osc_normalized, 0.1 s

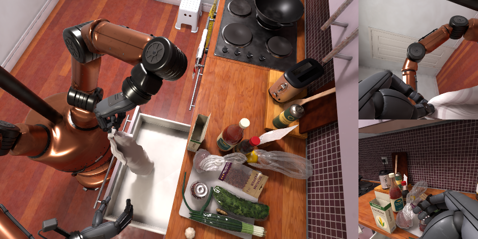R 484 140 1224, -60 57 -57, 66 75 6, 44, tips 13 11 105, 18 68 105, 3 67 105, -11 68 102. L 344 226 1369, 34 -35 -87, 36 91 -23, 0, tips 17 -32 105, 14 -44 106, 5 -38 53, -9 -36 47. Camera 549 261 1833, -29 24 -93, 52 85 6

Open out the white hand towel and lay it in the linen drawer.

[0.000, 0.000, 0.000, 0.000, 0.000, 0.000, -0.10, 0.000, 0.000, 0.000, 0.000, 0.000, 0.000, 0.000, 0.000, 0.000, 0.000, 0.000, 0.000, 0.000, 0.000, 0.000, 0.000, 0.000, 0.000, 1.00, 0.000, 0.000, 0.000, 0.000, 0.000, 0.000, 0.000, 0.000, 0.000, 0.000, 0.000, 0.000]
